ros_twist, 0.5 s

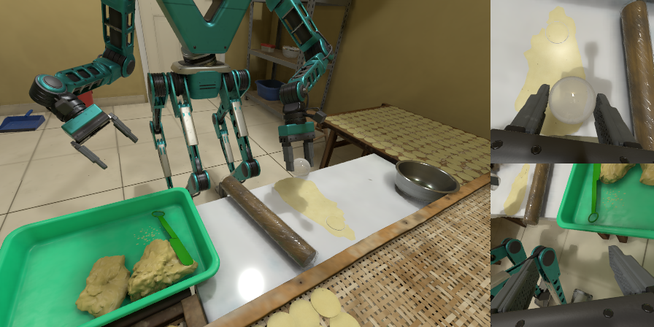R 259 -327 153, 47 56 -68, 43 -82 -38, 94. L 466 140 119, 47 -3 -88, -6 -100 0, 60. Camera 872 -286 485, -72 42 -55, 46 88 7

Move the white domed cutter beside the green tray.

right_twist: {linear: {x: 0.000, y: 0.000, z: 0.000}, angular: {x: 0.00, y: 0.00, z: 0.00}}
right_gripper: {position: 0.094}
left_twist: {linear: {x: 0.008, y: -0.248, z: 0.007}, angular: {x: 0.00, y: 0.00, z: -0.57}}
left_gripper: {position: 0.050}
